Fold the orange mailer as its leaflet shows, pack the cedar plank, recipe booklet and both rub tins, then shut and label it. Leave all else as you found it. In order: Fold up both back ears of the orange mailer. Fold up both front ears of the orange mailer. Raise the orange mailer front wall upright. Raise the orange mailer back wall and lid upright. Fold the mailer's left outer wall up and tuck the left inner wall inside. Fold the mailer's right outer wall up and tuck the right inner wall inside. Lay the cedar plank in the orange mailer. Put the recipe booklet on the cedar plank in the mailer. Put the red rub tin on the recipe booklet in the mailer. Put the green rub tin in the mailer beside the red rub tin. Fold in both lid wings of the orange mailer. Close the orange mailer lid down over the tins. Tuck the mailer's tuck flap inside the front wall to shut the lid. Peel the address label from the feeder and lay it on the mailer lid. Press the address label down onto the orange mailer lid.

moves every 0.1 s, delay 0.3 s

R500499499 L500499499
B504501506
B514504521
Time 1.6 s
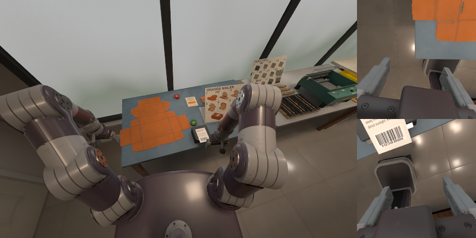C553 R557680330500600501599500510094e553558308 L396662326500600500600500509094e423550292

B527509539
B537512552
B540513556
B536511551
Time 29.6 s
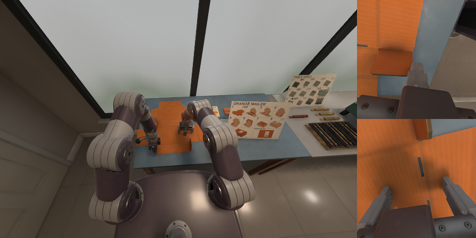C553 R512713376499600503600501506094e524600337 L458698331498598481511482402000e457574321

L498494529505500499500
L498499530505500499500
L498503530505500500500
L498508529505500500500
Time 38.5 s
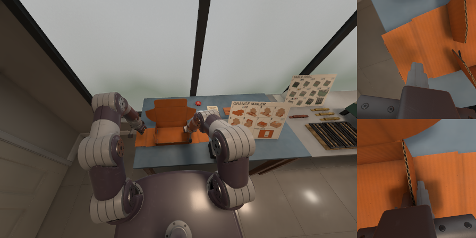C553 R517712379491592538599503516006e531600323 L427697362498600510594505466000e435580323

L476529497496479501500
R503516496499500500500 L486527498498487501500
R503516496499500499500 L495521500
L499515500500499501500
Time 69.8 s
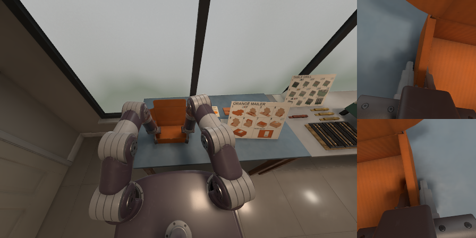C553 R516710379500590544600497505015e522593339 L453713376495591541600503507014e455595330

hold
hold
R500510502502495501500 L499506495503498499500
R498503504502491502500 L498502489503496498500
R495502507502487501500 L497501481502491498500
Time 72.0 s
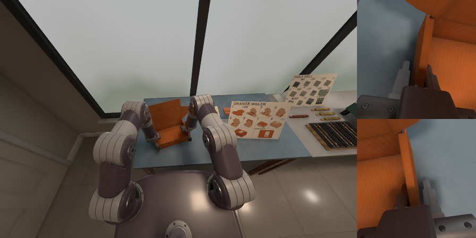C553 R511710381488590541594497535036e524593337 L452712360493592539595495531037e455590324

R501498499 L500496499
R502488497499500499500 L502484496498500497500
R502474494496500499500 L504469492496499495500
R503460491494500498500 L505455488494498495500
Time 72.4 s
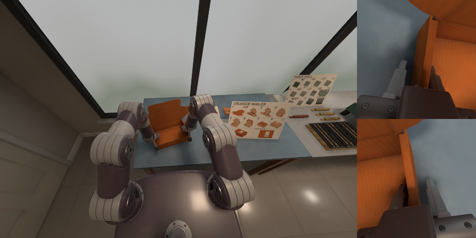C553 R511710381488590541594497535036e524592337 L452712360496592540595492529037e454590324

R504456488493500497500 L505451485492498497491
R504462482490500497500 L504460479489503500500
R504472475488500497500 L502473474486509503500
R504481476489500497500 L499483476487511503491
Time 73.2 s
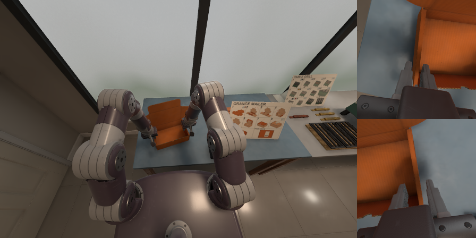C553 R513688370493597522593498536036e526570328 L454688348501598518597495522019e453565312

R501499491497500499500 L500500498
R501499491497500499500
R501499492497500499500
R500500494
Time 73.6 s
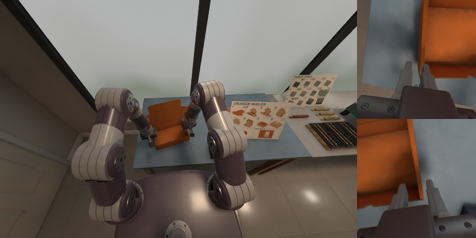C553 R514688366495598518593498536036e526569327 L453687345500599514598497519019e453565312

R500500497
hold
hold
hold
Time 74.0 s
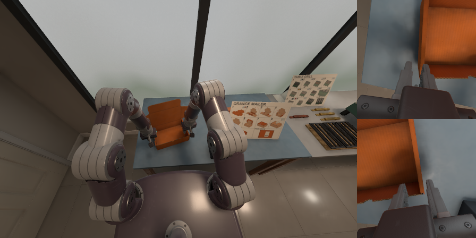C553 R514688364496599515593498536036e525569327 L453688345500599514598497519019e453565312

hold
B502495503
B505486507
B509475513
B513465518
B517455523
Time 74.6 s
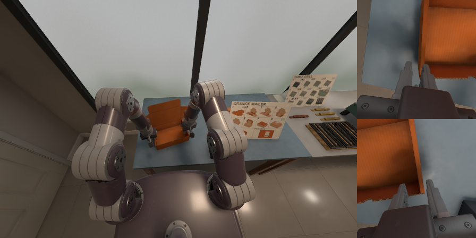C553 R514688364497599515593498536036e527569328 L454688345501599514598497519019e455565313

B520448527
B522442531
B524438533
B525436534
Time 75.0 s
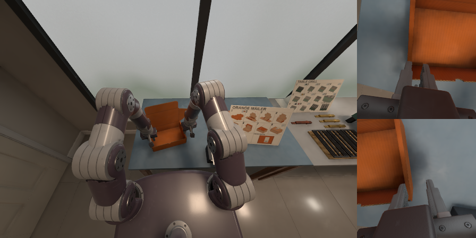C553 R515688364497599515593498536036e528569330 L454688345500599514598497519019e456565314

B526435535
B526436535
B524438533
B522443530
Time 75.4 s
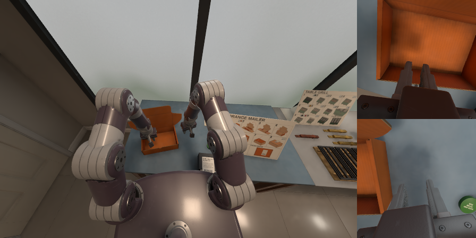C553 R514688364496599515593498536036e528569330 L453688345500599514598497519019e455565314

B520449527
B517456523
B513464519
B509475513
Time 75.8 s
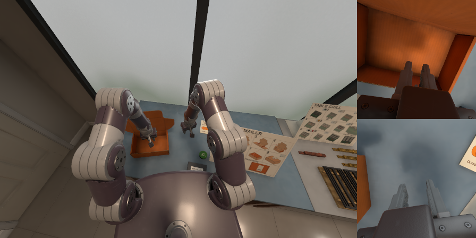C553 R513688363496599515593498536036e526569328 L453688345500599514598497519019e453565313

R498498498 B506485508
hold
hold
hold
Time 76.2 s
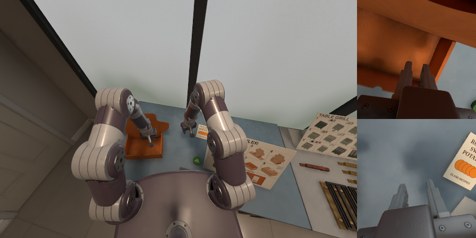C553 R513688363496599515593498536036e524569327 L452688344500599514598497519019e452565312

hold
hold
R512500511500495500505
R522501522501490499513
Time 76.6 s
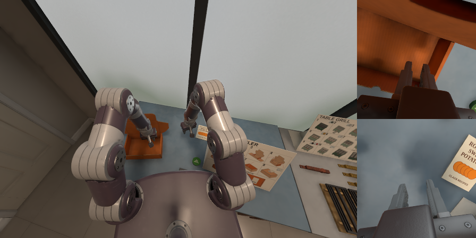C553 R514688364497599515593498536036e526569327 L453688345500599514598497519019e453565312

R531502531501486498500
R537503535501484496508
R542503532501482496500
R546504525501482497507
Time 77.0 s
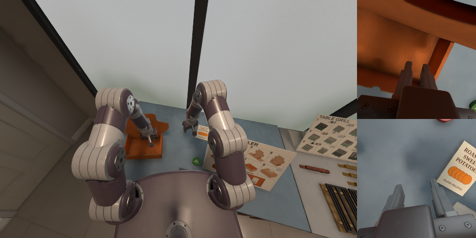C553 R519688370496599515590497544049e531571331 L453688345500599514598497519019e453565312

R550506510501482497500
R552507496501483496507
R551507485501484495500
R550508480500485495506
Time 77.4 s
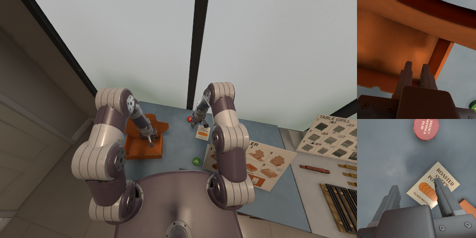C553 R537690382496599515575493565064e543577335 L453688345500599514598497519019e453565312

R550508478500485495500
R551508478499485495507
R550508478499485496500
R550509477499485497506
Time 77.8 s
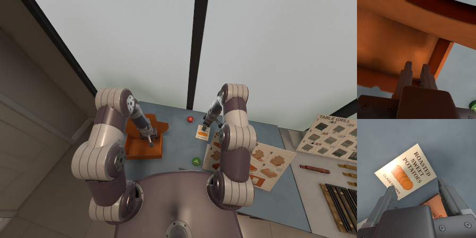C553 R558694377499599515558489581077e556578334 L453688345500599514598497519019e453565312

R550509478500485499500
R549508478500485501504
R542507481501487503500
R532505485502490504500
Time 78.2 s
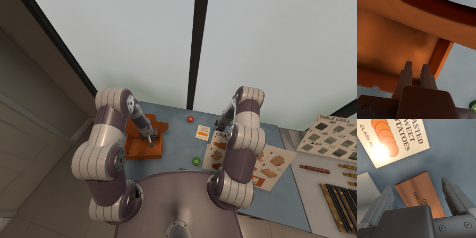C553 R579698369500599514538487591090e571580330 L453688345500599514598497519019e452565312

R517502492502494502500
R505500496
hold
hold
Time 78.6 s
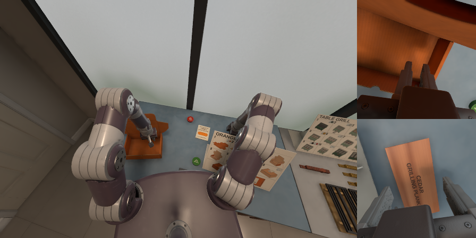C553 R595701363493599515523487596094e583584325 L453687345500599514598497519019e452565312

hold
hold
hold
hold
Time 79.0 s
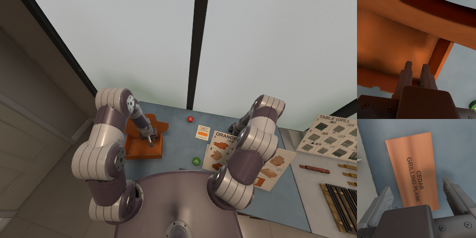C553 R596701363493599516522486597094e583584325 L453688345500599514598497519019e452565312

hold
R498509499499501497500
R498519499497501495500
R499522499497501494500
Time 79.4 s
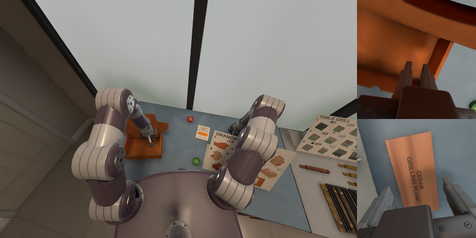C553 R596701363493599516522486597094e583584325 L453688345500599514598497519019e452565312

R500518500498501495500
R500511503
R501505506
R501503504498500503500
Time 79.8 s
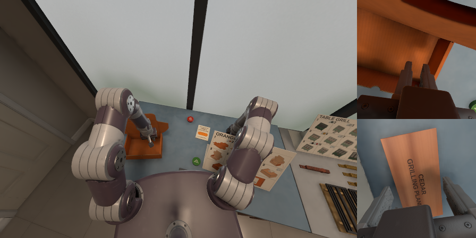C553 R595709363500599512523489597094e581590329 L453688345500599514598497519019e452565312

R500504502495500507500
R500504500494500509500
R500503499494500507500
R499501499
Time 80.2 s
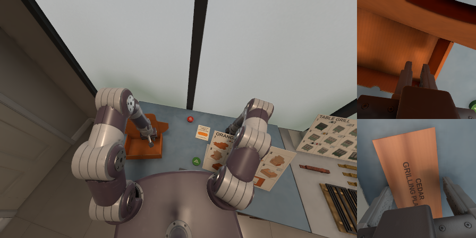C553 R596712365496600508523493597094e582595330 L453688345500599514598497519019e452565312

R499500499499500501500
hold
R499499499500500500486
hold
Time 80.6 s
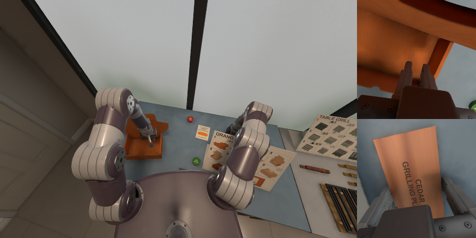C553 R596713365490599502524500597094e584598331 L453688345500599514598497519019e452565312

hold
hold
hold
hold
R500497499
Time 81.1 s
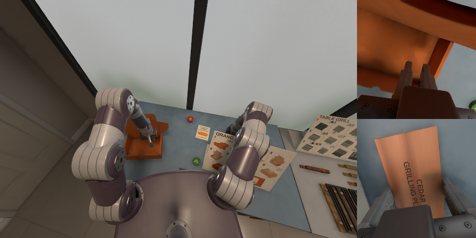C553 R596713365490599503524500597089e584598331 L453688345500599514598497519019e452565312

R500490500
R500483500
R499479499
R499480499
R499487499
hold
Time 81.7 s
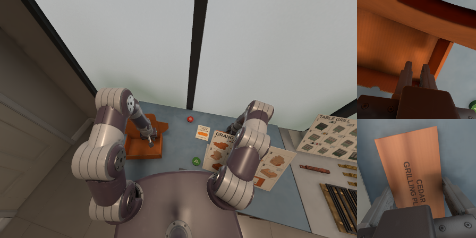C553 R596709365490599503524500597089e583593330 L453688345500599514598497519019e452565312

hold
hold
R484495504500499500500 L483498494499496500500
R466492508500498500500 L465498488498493500500
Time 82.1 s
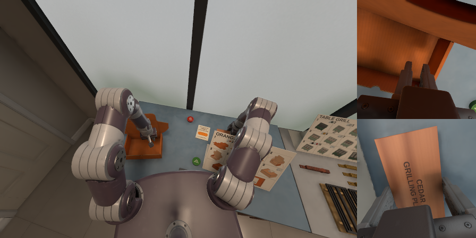C553 R596705365490599502524500597089e583591329 L453688345500599514598497519019e452565312

R452489511 L451498484496490500500
R446488513500497500500 L444497482496488500500
R444488514500497500500 L442496481496487500500
R445489514501497501500 L442496481495487500500
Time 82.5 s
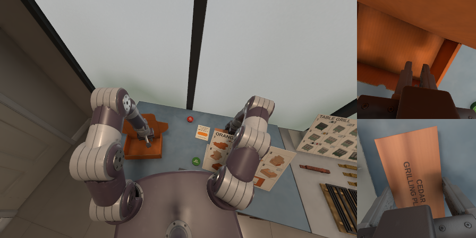C553 R587703367490599502522500598089e575588332 L444687342499599512597498525019e444564311

R444489514501497501500 L442496480495487499500
R444489514500497501500 L443497481496488499500
R444488514 L451497484496490500500
R443488514500498501500 L461497487497492500500
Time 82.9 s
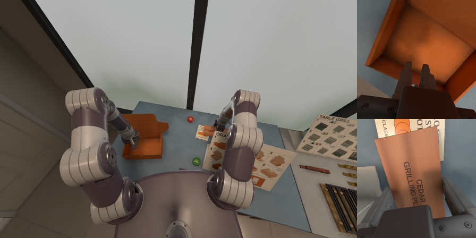C553 R565699373490599502518500598089e560584335 L421686334499600505591499542019e429563307

R444488515501497500500 L478498492498495500500
R445489513500497500500 L492499496
R446489506500497501500
R448489495500497501500 L501499499500500501500
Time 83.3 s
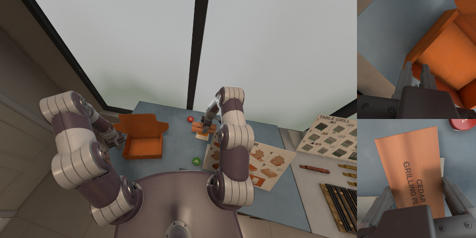C553 R541695378490599501515500599089e545582337 L403685328501600501584499554019e419564303

R457490475501497501500
R467492457501497500500
R475493447501497498500
R479493444501497495500
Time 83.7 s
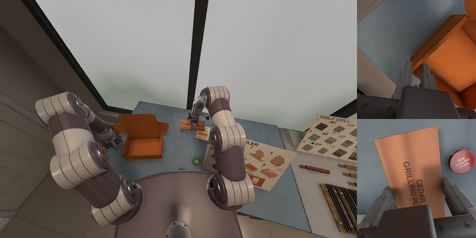C553 R519691379490599501510500599089e532579334 L403685328500600500584500555019e419564303

R480494444501498495500
R480495444501498496500 L500499500
R480495445501497498500
R477495447500497500500
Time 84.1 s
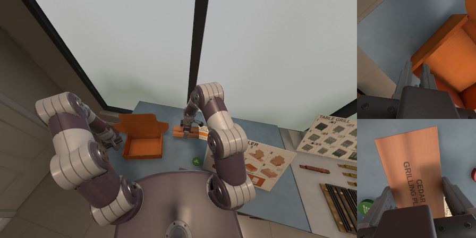C553 R509688358495600504507497600089e522569325 L403685328500600500584500555019e419564303

R467496458500497501500
R456497472500497502500
R448499490499497502500
R444500504499498503500
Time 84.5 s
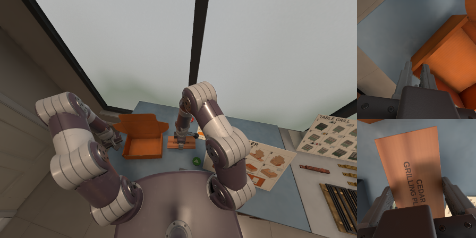C553 R500687336497600505503495600089e512564314 L403685328500600500584500555019e419564304

R442500511498498503500
R443500512498498504500
R444500513497498504500e476519504 Le500500499
R444500513497498504500
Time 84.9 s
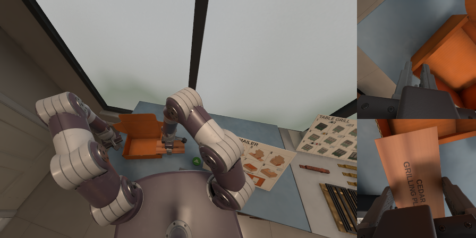C553 R478687333494600504500496600089e501568310 L403685328500600500584500555019e419564304

R443500513
R444501512500499502500
R452500511
R463500509501498501500
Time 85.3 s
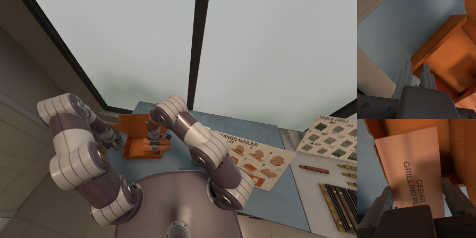C553 R455688338491600499497500600089e491578311 L403686328500600500584500555019e420565303

R479499505
hold
hold
hold
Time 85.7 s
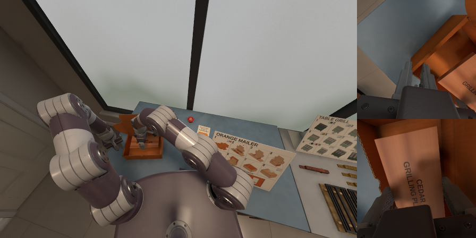C553 R436688341490600499495500600089e485587310 L403686328500600500584500555019e420565303

R501499500
hold
hold
L501498498
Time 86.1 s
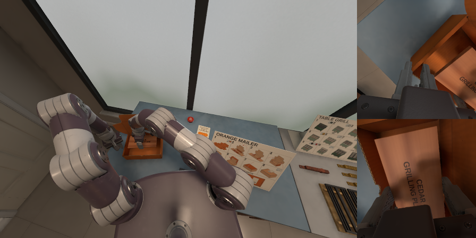C553 R435688341490599500494500600089e485587310 L403686328500600500584500555019e420565303

hold
hold
hold
R502511499 Le501503497
